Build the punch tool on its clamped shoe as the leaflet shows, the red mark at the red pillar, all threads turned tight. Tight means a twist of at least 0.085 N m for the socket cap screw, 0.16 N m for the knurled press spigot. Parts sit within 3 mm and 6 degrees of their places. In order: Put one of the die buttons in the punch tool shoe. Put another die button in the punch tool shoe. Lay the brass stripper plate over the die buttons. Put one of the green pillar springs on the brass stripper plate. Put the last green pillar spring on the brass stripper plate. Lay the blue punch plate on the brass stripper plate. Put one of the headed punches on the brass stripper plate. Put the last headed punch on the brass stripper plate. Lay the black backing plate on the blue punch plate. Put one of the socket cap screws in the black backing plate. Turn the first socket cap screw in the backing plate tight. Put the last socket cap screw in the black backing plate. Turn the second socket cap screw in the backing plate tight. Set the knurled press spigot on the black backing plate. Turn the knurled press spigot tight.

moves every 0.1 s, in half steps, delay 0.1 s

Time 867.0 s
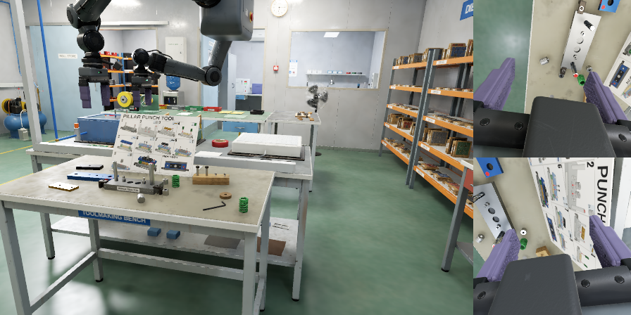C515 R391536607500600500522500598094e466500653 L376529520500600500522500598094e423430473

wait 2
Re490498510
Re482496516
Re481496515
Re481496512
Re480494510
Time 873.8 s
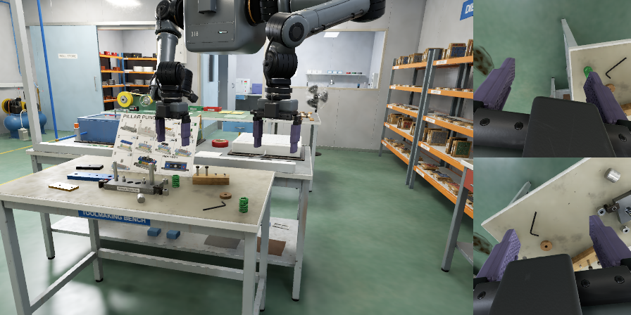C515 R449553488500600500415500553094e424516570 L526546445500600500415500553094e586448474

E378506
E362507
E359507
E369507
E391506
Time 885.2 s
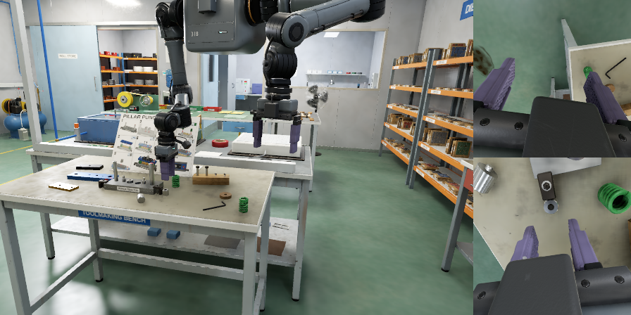C515 R434598528500600500522500598043e437521611 L526546445500600500415500553094e586448474

R488552503
R497540502
R498526501
R498514501
hold
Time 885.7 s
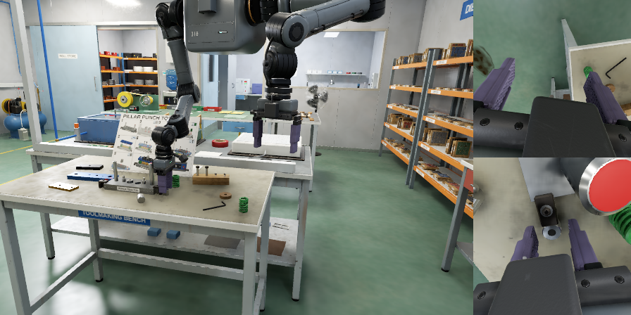C515 R432611529500600500522500598043e444521608 L526546445500600500415500553094e586448474

R500502500
R500500500500500500460
R500500500500500500460
R500500500500500500460
R500500500500500500460
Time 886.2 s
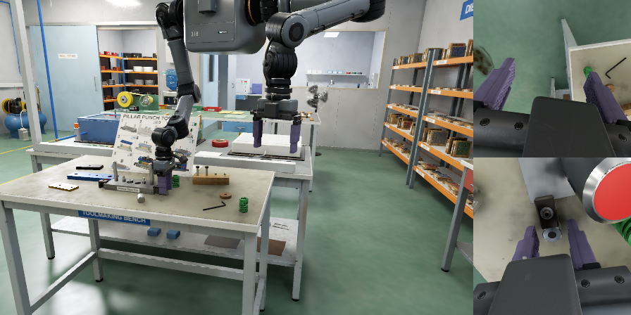C515 R431612529500600500522500598033e444520608 L526546445500600500415500553094e586448474

hold
hold
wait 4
R500474500
R495450496500502500500
R470454476500510500500
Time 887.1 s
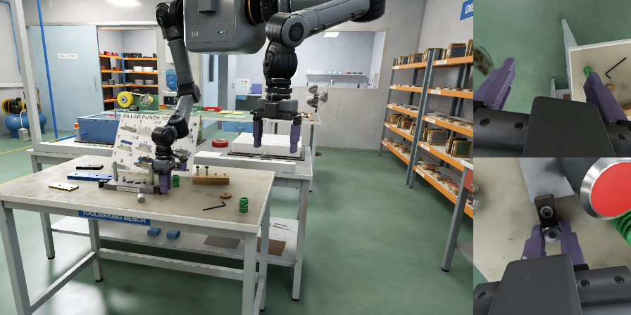C515 R431609529500600500522500598024e444521609 L526546445500600500415500553094e586448474

R441470456500520500500
R419484450500530500500
R417494465500532500500
R430498507500532500500
R439500550501532502500
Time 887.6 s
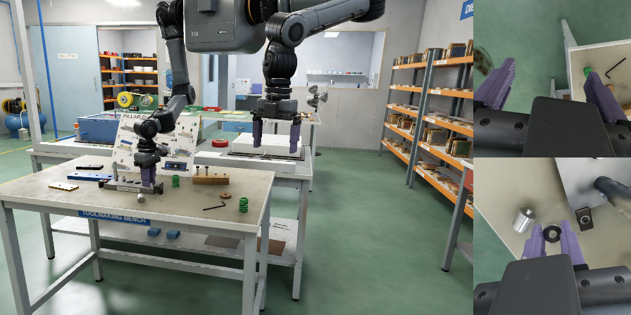C515 R416602520500600500541500591024e440521600 L525546445500600500415500553094e586448474

R450500581501530502500
R461500588500526500500
R471500577500520500500
R480500556501514502500
R488500528
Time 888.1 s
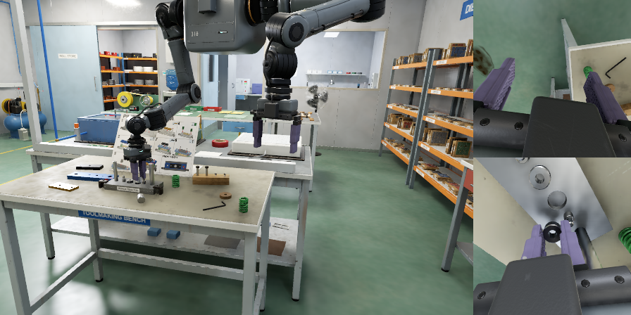C515 R403602538500600500564500577024e445520610 L526546445500600500415500553094e586448474

R496500509500502500500
hold
hold
R497502499511500510500e444510515
R496504500519500521500
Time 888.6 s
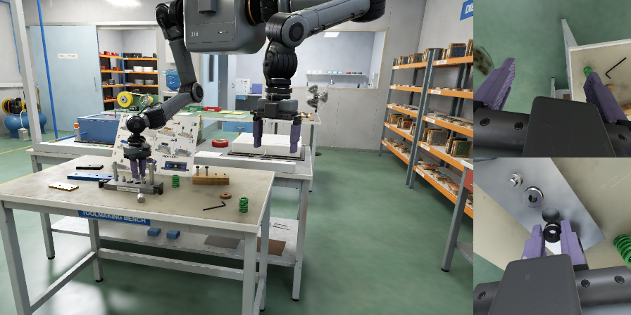C515 R402602542500600500566500575024e447520612 L526546445500600500415500553094e586448474

R491504505524498525500
R492510510523500523500
R489520509515502517500
R491530508506500510500
R492536510
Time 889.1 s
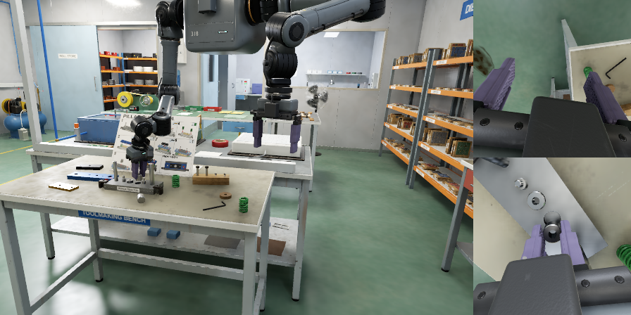C515 R401601542483597518566498575024e421522610 L526546445500600500415500553094e586448474

R492542510
R503500501500500500500
hold
hold
R502500499
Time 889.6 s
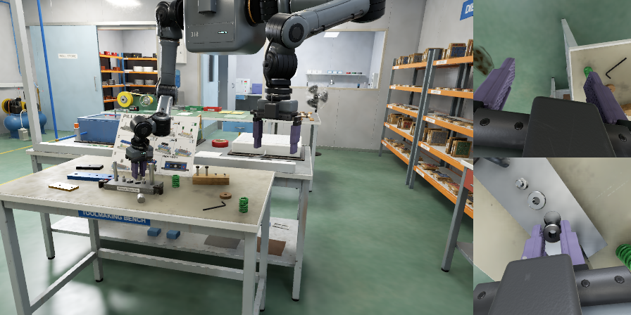C515 R401602543483597519566497575024e420522609 L525546445500600500415500553094e586448474

hold
R502494496
R502490496
R501490497
R498494501
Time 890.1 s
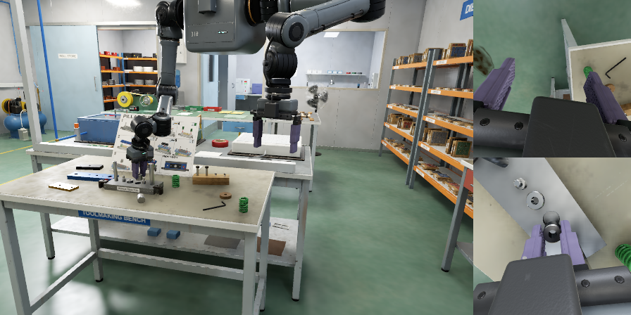C515 R402600542483597519566497575024e418522609 L526546445500600500415500553094e586448474

hold
hold
R492514507503500505500
R486528511506500510500
R491528508
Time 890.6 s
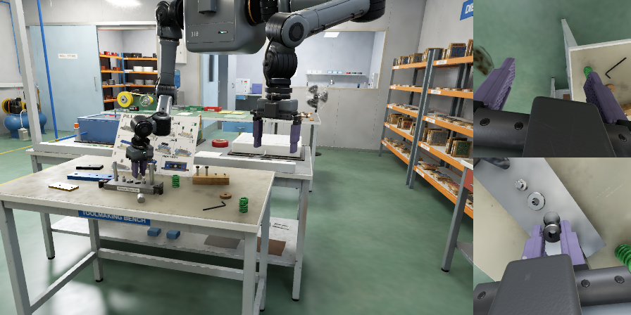C515 R401601543482596520566497575024e418522609 L526546445500600500415500553094e586448474

R497520502
R501516502
R501516502
R502518499
R502516499
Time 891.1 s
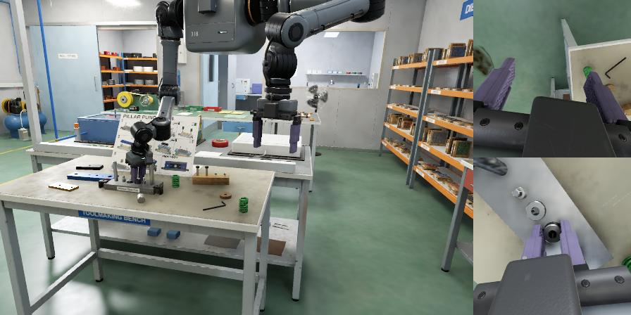C515 R399606544480596521566497575024e423522608 L525546445500600500415500553094e586448474

R502512499 L502500499
hold
hold
hold
R502494499
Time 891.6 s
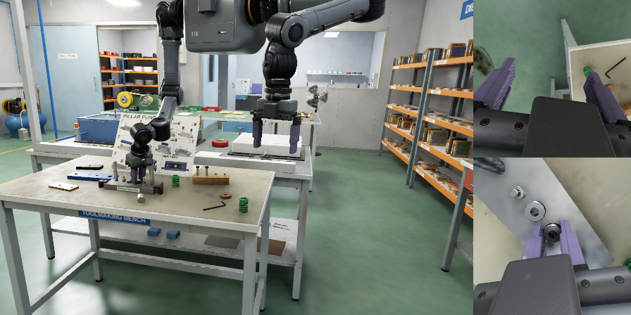C515 R399608544481596520565497576024e425522608 L525546445500600500415500553094e586448474

R502482499
R502472499
R501472497
R500484500
hold
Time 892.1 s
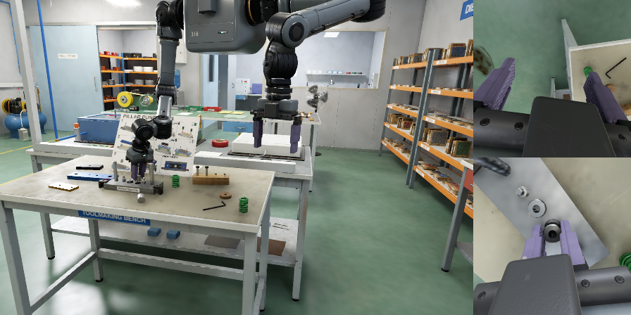C515 R399602544479595521566498575024e418522608 L526546445500600500415500553094e586448474

hold
hold
R489476490
R479454476501500502500e435488488
R454460453502500503500e446488467
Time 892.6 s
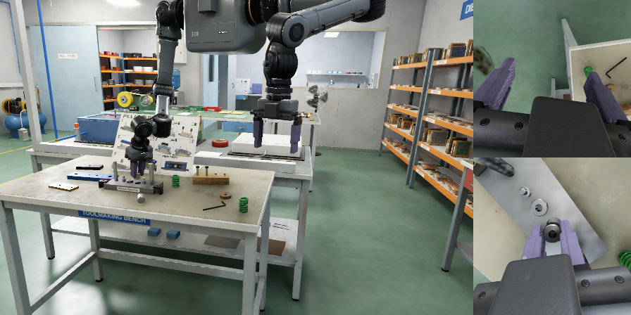C515 R399599542479595521566498575024e415522607 L526546445500600500415500553094e586448474

R435482434504500502500e481496439
R435510425504500502500
R439530432503500505500
R460544456
R481548479
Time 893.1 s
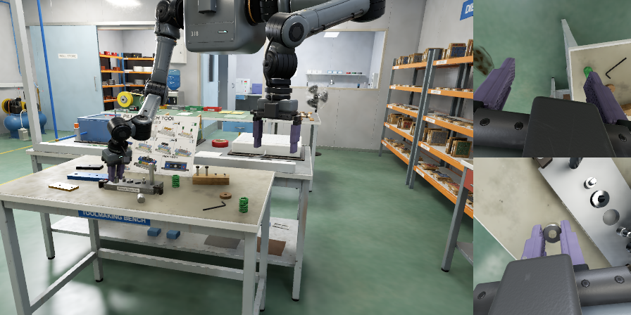C515 R382600525476594525566497575024e411520590 L526546445500600500415500553094e586448474

R495534496
hold
hold
hold
R500514500
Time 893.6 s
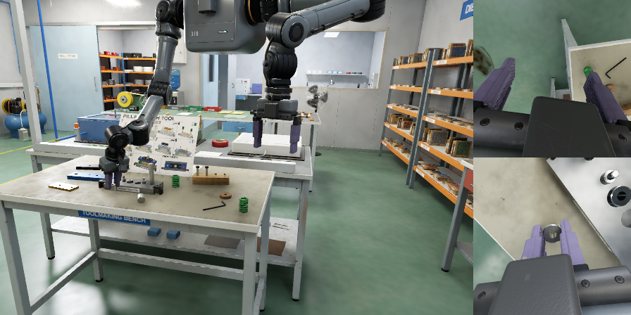C515 R381605524475594525566498575024e416520585 L526546445500600500415500553094e586448474

R500526500
R500526500
R497522499
R500514500
hold
